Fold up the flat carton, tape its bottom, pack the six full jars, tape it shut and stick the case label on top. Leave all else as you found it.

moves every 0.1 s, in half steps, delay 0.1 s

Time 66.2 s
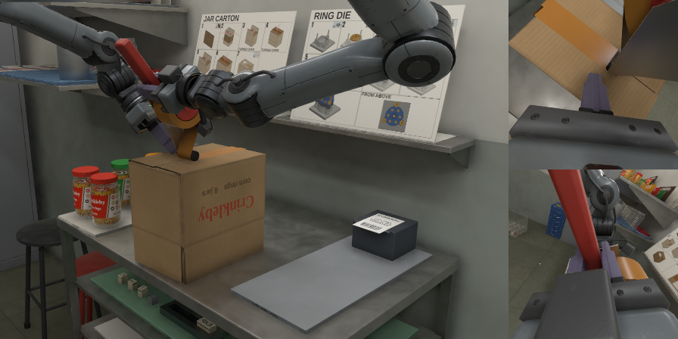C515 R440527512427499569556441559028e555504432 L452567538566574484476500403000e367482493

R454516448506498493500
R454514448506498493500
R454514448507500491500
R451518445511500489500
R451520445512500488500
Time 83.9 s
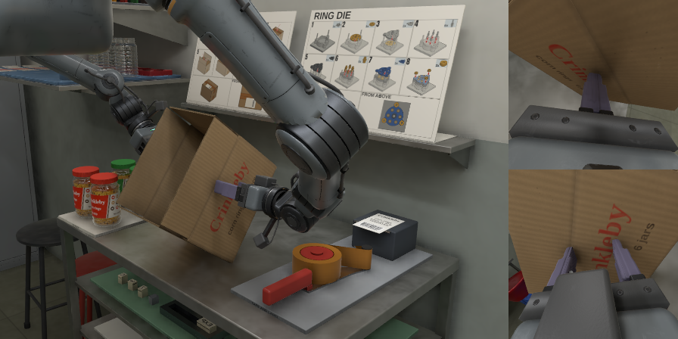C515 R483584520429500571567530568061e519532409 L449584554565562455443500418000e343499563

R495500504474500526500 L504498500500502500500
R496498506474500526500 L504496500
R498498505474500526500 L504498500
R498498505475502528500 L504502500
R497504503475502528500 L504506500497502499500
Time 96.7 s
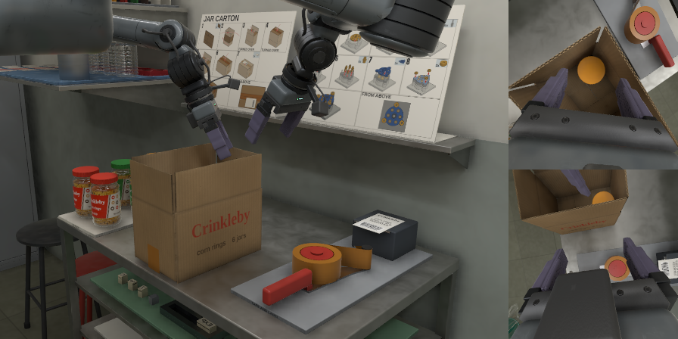C515 R505552508463585538571500570094e543494409 L481565542543590501501500400079e383490568

L466460553499482503500
L455488578498472501500
L447502590500468500500
L445504590500466500500e441488505
L445504590500466500500e447486503
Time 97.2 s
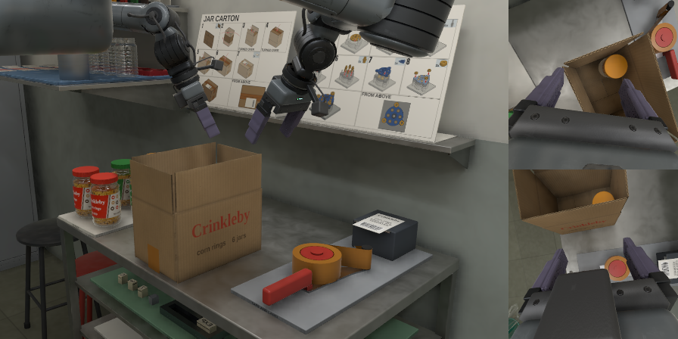C515 R505552508463585538571500570094e543494409 L469560563541591511527499404090e369486570

L446504592500466500500
L445502590500466500500
L445502590500466500500
L443504591501466502500
L442504589501468502500
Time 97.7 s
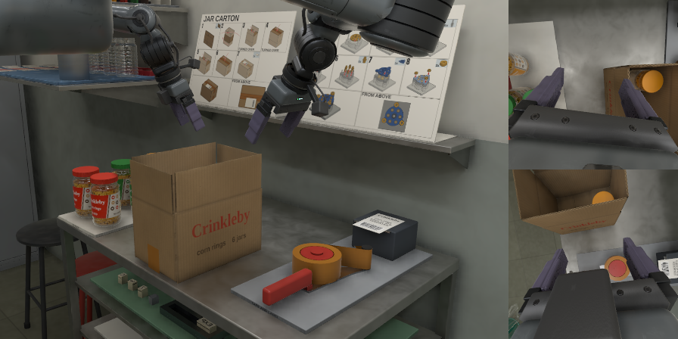C515 R505552508463585538571500570094e543494409 L453561589535591523557499418090e356484570

L442504589502468499500
L445504590502466499500
L444510589500466500500
L446518588500468500500
L447528585500468500500
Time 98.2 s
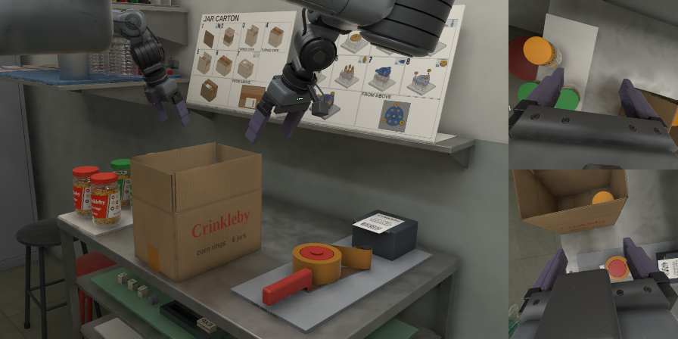C515 R505552508463585538571500570094e543494409 L437564614526591533580499439090e350484569

L450534582500468500500e507502501
L450540582501470502500e513508501
L450542582503470501500e520516500
L449544580502470499500
L453540574500472500500
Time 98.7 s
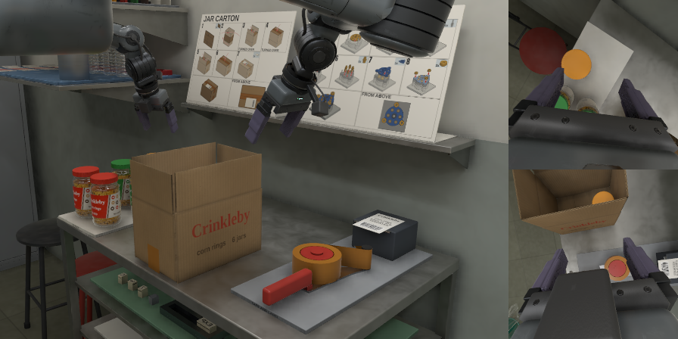C515 R505552507463585538571500570094e543494409 L423575637515591540594500466090e355487569

L472524547500482500500
L491508515
hold
hold
hold
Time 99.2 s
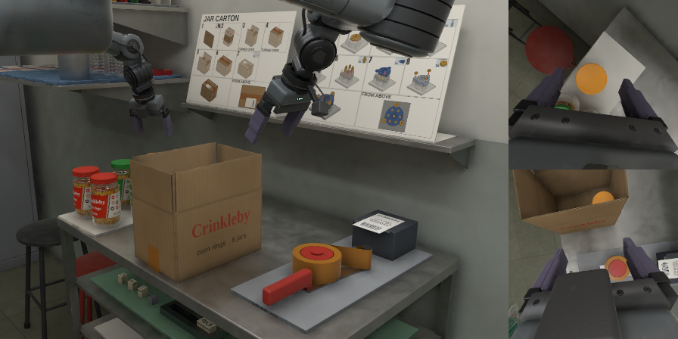C515 R505552508463585538571500570094e543494409 L419578643512591541596500473090e358489569

hold
L502500499
L504500498
hold
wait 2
L499532498
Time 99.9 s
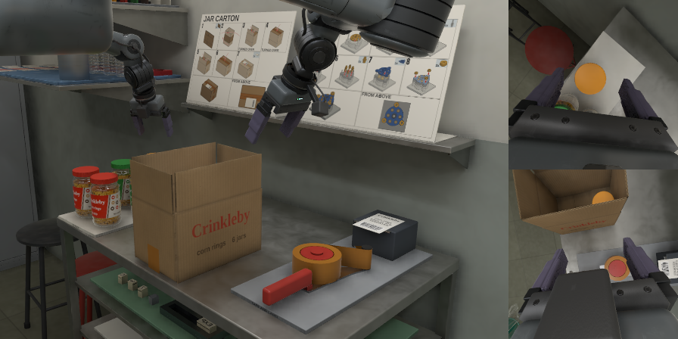C515 R505552508463585538571500570094e543494409 L420578643512591541596500473090e358489569

L501562497
L500572496
L501564497
L499558498
L499550498
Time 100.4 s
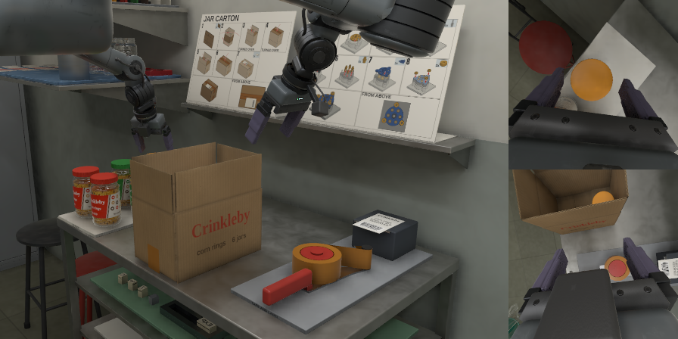C515 R505552508463585538571500570094e543494409 L420596642512591540596500473090e364498567

L500528500
L500508500
L501500502
L500500500500500500477
hold
hold
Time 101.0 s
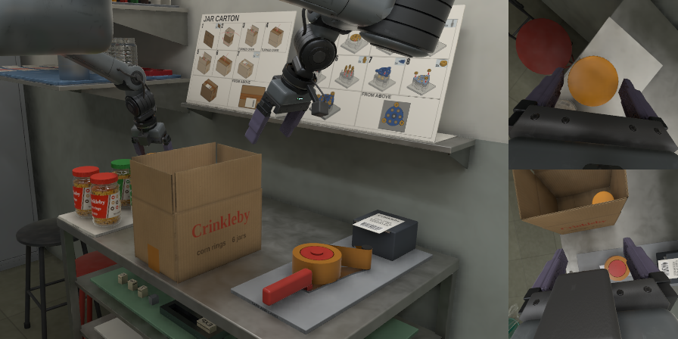C515 R505552508463585538571500570094e543494409 L420599642512591540596500473090e366500566

hold
hold
hold
L500492500
L500454500500498500500
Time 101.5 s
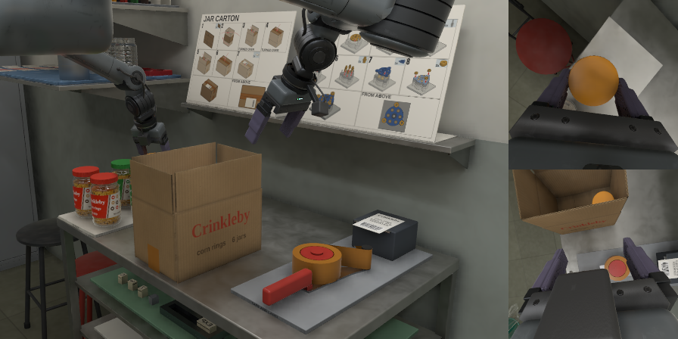C515 R505552508463585538571500570094e543494409 L420599642512591540596500473072e366499567

L501412502500494500493
L500392504500492500504
L500390500500492500500
L501394497500494500500
L501398493500494500500
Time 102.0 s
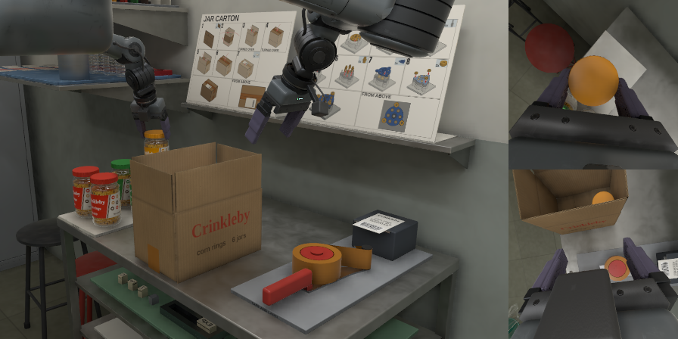C515 R505552508463585538571500570094e543494409 L420574642510590542598500478072e357487569

L511412474498492501500
L518428451498492501500
L529444429500492500500e493474503
L533456414500492500500
L537460408498492501500e515480505
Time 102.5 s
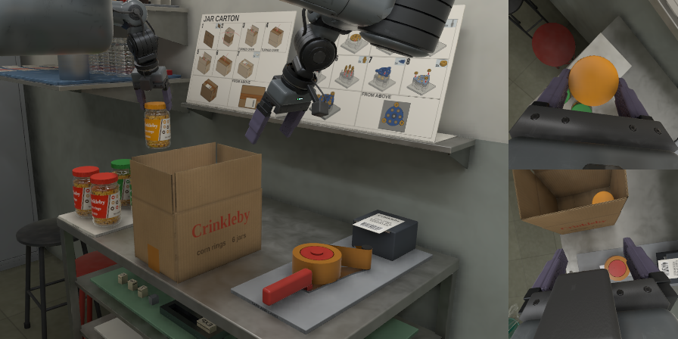C515 R505553508463585538571500570094e543494409 L425554629507590542599499485072e354480570

L539460408498492501500e525466507
L538460406500492500500e534448508
Re498506501 L536460405500492500500e540440507
L536460405498492501500e549428503
L539460408498492501500e562410498
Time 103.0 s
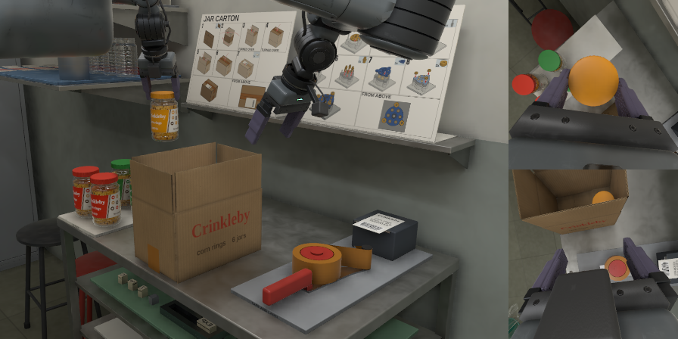C515 R505553507463585538571500570094e543495409 L434544606504590543600499492072e360470572

L537466406499492503500e566412492
L534468405498492501500e571418483
L536478405498492501500e579422476
L539490401498492501500e589432469
L540498399500494500500e593434459
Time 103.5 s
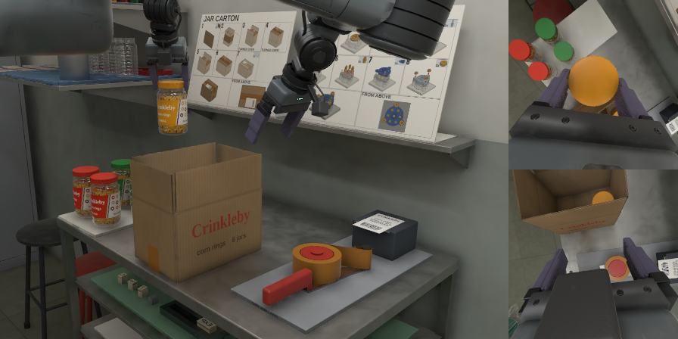C515 R505552508463585538571500570094e543494409 L445534577500591542600500500072e383444567

L538502399500494500500e597434446
L537502402498494501500e598434433
L540500403498494501500e596440423
L539502401500494500500e591450416
L535502407500494500500e576474429
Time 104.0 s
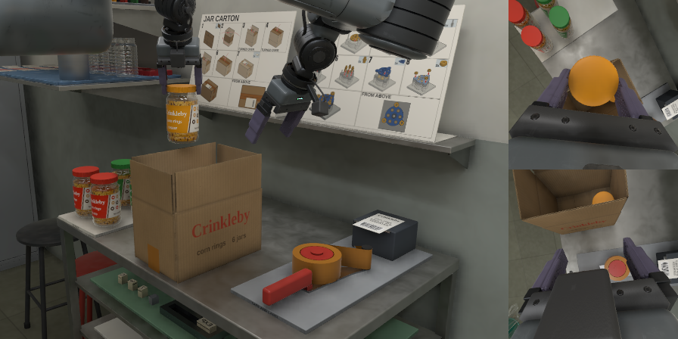C515 R505552508463585538571500570094e543495409 L456535550498591542600500506072e410427547

L522502443
hold
hold
hold
L501542502501500502500
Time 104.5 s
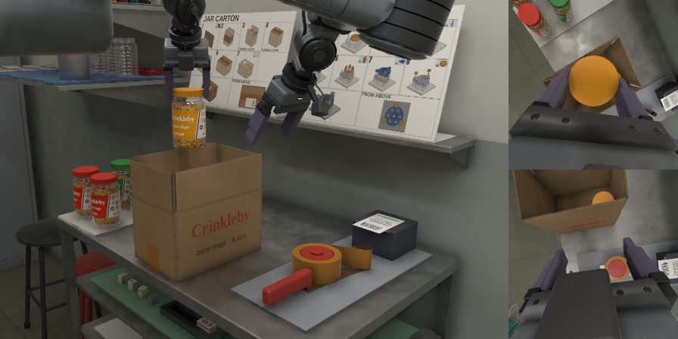C515 R505552508463585538571500570094e543495409 L460535540497591542600500508072e415426543

L499586503503502503500
L500604500507502506500
L500606500510500509500e568578476
L500606500508500508500e559580475
L498604501e534582494
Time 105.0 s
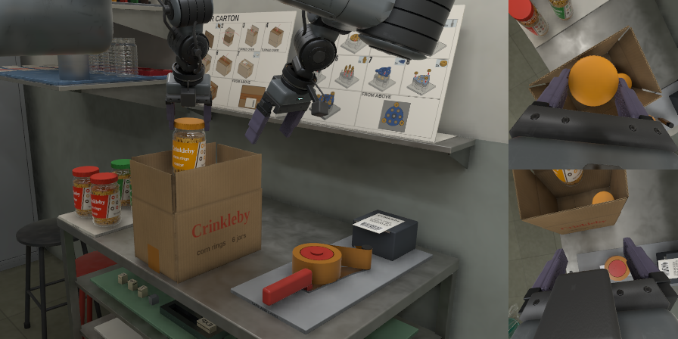C515 R505552508463585538571500570094e543494409 L460560540492588547600505508072e431446539

L492606508496500495500e504592524
L489606511492500490500e478602546
Re500500500 L491604510492500490500e463612550
L494600507493500494500e460614539
L494578502497500497500e468590522
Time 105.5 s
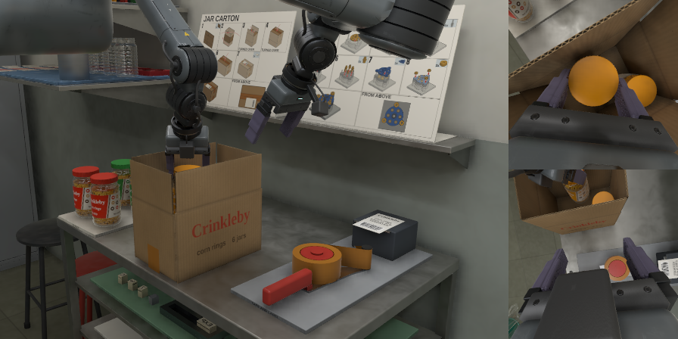C515 R505553508463585538571500570094e543494409 L458589542496590543600501508072e426476549

L498552501e486556504
L501530502e495532498
L501516502499500498510e494520500
L501506502499500498507e494510502
L500502500500500500500e498504501
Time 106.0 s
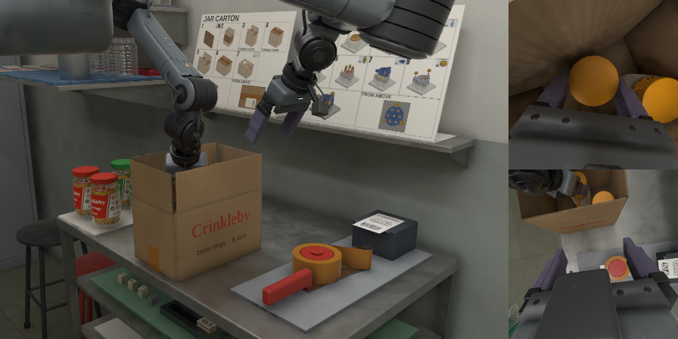C515 R505552508463585538571500570094e543494409 L457601542497591542600500508072e423485549

Le500502500
hold
hold
L500498500
hold
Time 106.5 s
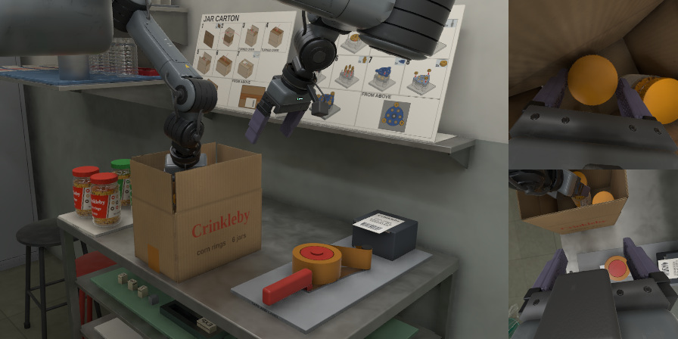C515 R505552508463585538571500570094e543495409 L458601542497591542600500508079e423485549

hold
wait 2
L500466500
L501430497
L508410494
L511400489e507420501
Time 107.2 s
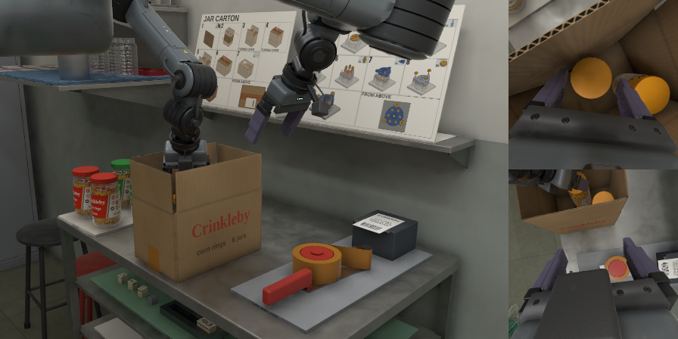C515 R505552508463585538571500570094e543495409 L458590542497591542600500508079e422480551

Re502494499 L511394489e512398493
L506396493500502500512e507392486
L496410502501504502500e494408492
L486430508501508502500e476432506
L473460518498520501500
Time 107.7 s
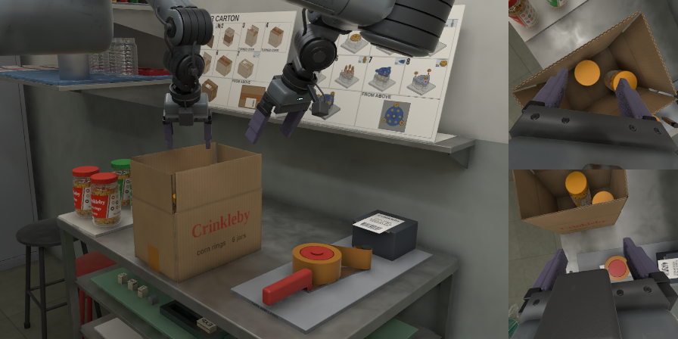C515 R505553508463585538571500570094e543494409 L459563540498590543600500505079e423455550

L461486527500530500500
L454500530500534500500
L453504528500534500500
L451504529500534500500
L453504528500534500500e400518551
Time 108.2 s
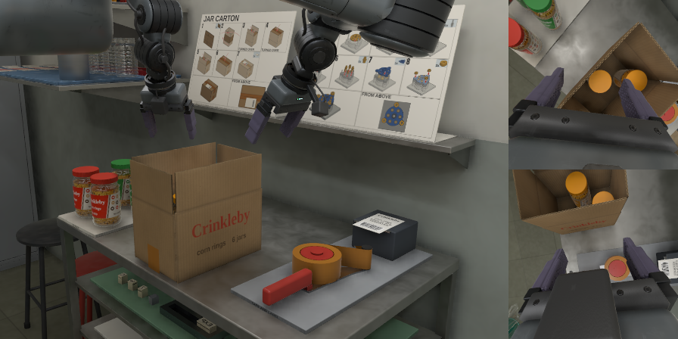C515 R505552508463585538571500570094e543494409 L447560548511591541597500476091e407447559

L453502528500534500500e379540553
L451502529500534500500e363546545
L451504529500536500500e353552532
L454504530500536500500e344556516
L451504529500534500500e343554499
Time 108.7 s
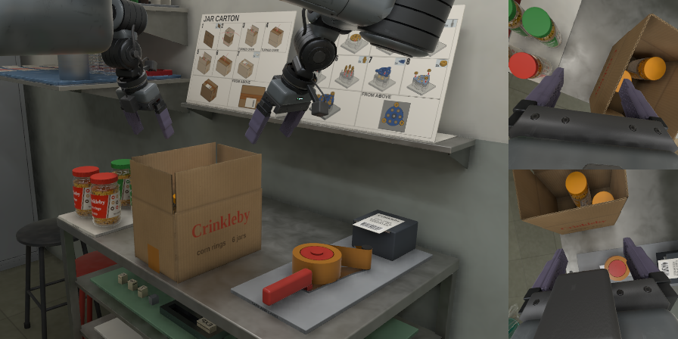C515 R505552508463585538571500570094e543494409 L434561556523591535584500445091e373457571

L451502529500534500500e350540478
L451502529500536500500
L451502529502536499500
L451506529500536500500e386528446
L451512527500536500500e400524449
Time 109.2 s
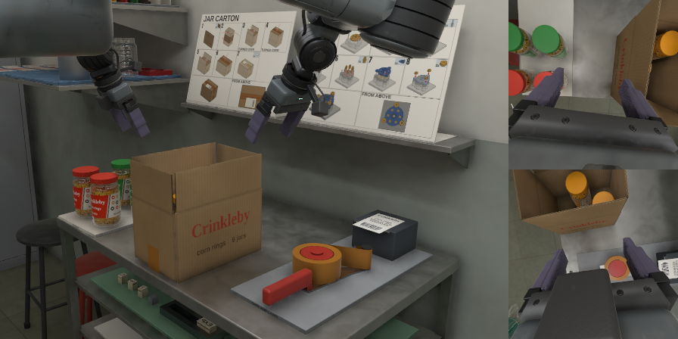C515 R505552508463585538571500570094e543494409 L421562564534591526561500421091e334467565

L451516527500536500500
L453522528500536500500
L453528528500536500500
L453534528500536500500
L451536529500534500500
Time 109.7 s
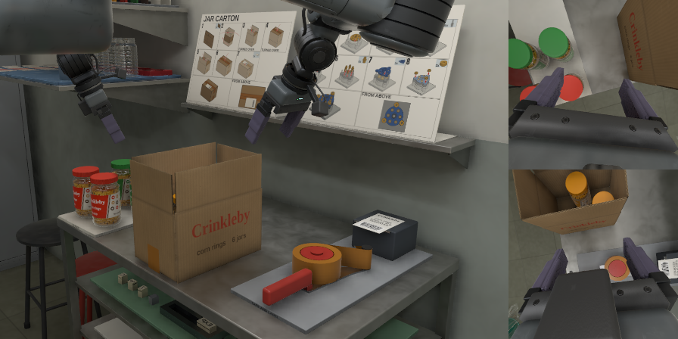C515 R505553507463585538571500570094e543494409 L406569573541591511528500404091e312472552

L451538529502534499500
L451538529502536499500
L454536526500534500500
L474522515500520500500
L493506505
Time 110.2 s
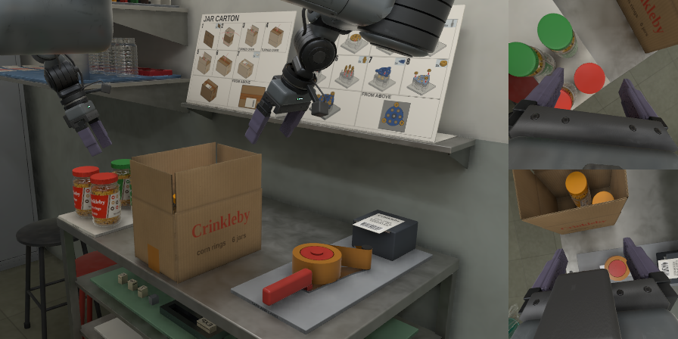C515 R505552508463585538571500570094e543494409 L394578580543590499499500400091e310473550

hold
hold
L502532499
L504564498
L505570496e532522524
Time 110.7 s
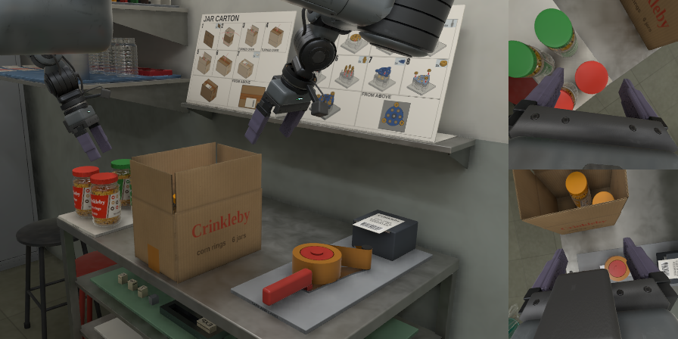C515 R505553508463585538571500570094e543494409 L395585580542591499499500400091e314474553

L503564497
L501558497
L502548499
L500530500
hold
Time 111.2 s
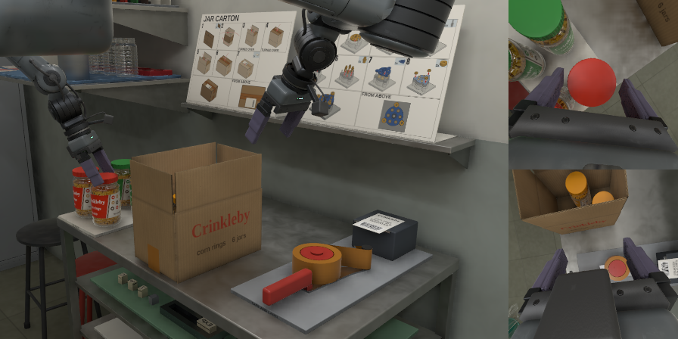C515 R505552508463585538571500570094e543494409 L395599579542591499499500400091e320479557

hold
L500498500500500500477
hold
hold
hold
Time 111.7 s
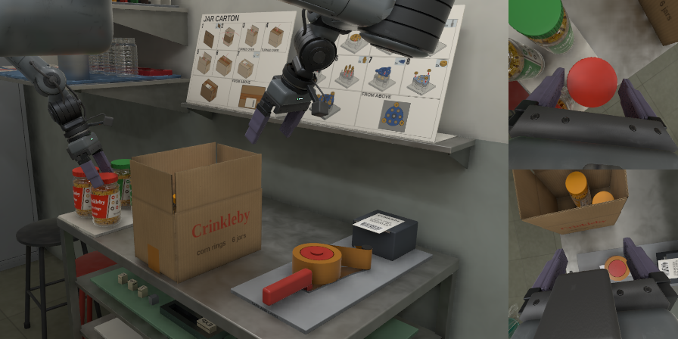C515 R505552508463585538571500570094e543494409 L395599579542591499499500400081e321480557

hold
L500500500500500500493
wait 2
L500494500500502500500
L500458500500512500500
L500418500500522500500
L499400503500528500500
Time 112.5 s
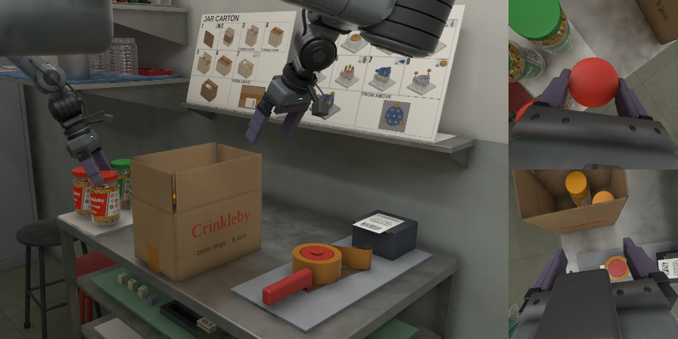C515 R505552507463585538571500570094e543494409 L395593579542591497493500400071e317476555

L500400500498528501500
L502400499500528500500
L504402498500530500500
L510410492498530501500
L520420481500530500500
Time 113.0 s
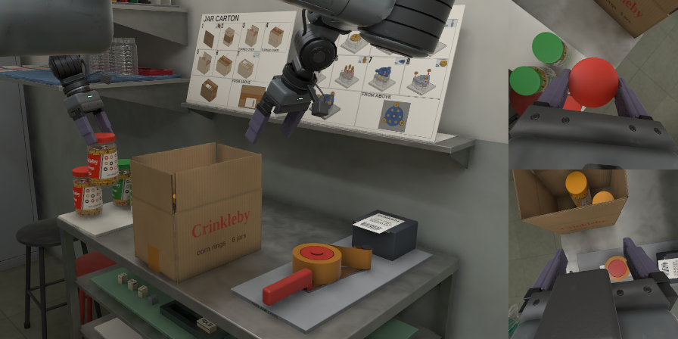C515 R505553507463585538571500570094e543494409 L396566579540591486466500406071e311472551

L535434466500532500500
L545448457500534500500
L550452453500534500500
L550454449498534501500e541480530
L550456449498534501500e544476533
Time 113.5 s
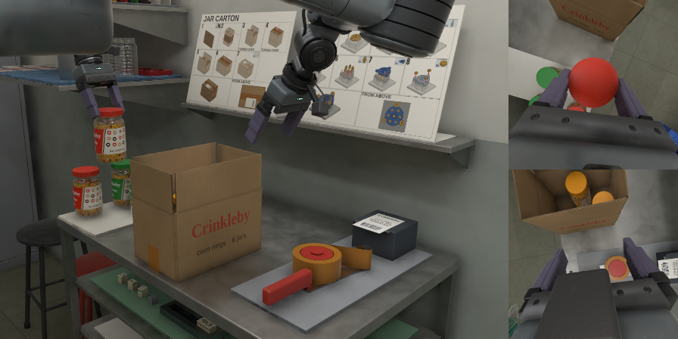C515 R505552508463585538571500570094e543494409 L406549568533591474439500421071e319468557

L551456450500534500500
L550456449500534500500
L550456449499534498500
L554464447499534498500
L558472443500532500500
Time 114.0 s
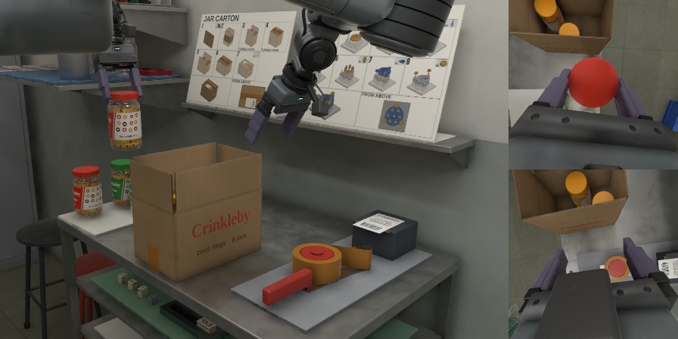C515 R505553508463585538571500570094e543494409 L420537553523591465416500446071e334462565

L561484438500532500500e583476526
L565494433500530500500
L567500433498530501500
L568502430498530501500
L568502430499530498500
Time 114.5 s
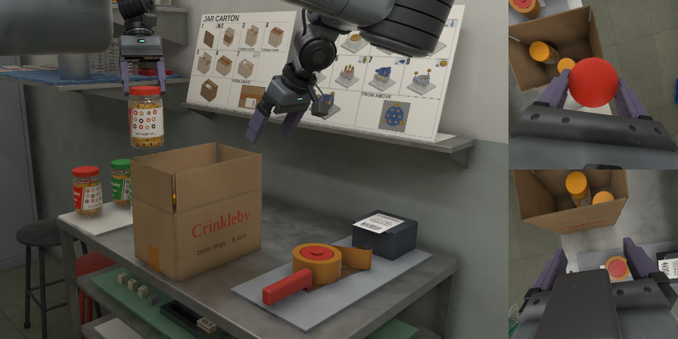C515 R505553508463585538571500570094e543494409 L436534537512591460404499471071e355458571

L569502432499530498500
L569502432500530500500e610488493
L562500437500528500500e605484482
L538500462500516500500
hold
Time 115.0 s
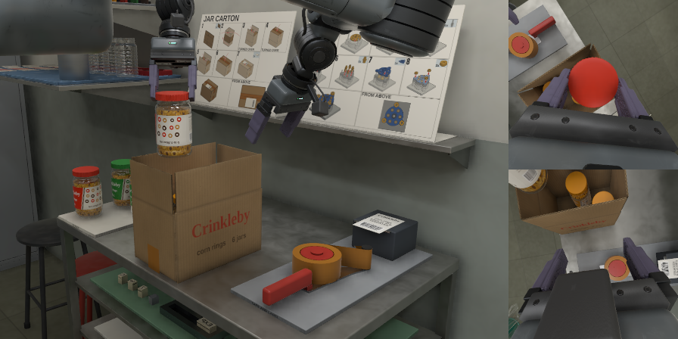C515 R505553507463585538571500570094e543494409 L456535517499591458400499501071e388455569

L498500501
hold
hold
hold
hold
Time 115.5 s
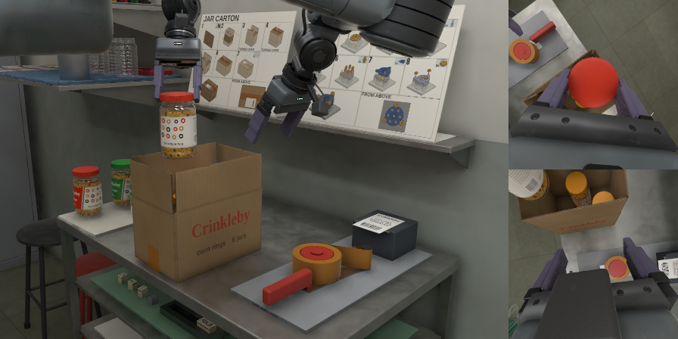C515 R505552508463585538571500570094e543494409 L456535516499591458400499501071e388456569

L499498503
hold
L501500502
hold
L500500500
L500522500499500498500
L502564499496500500500
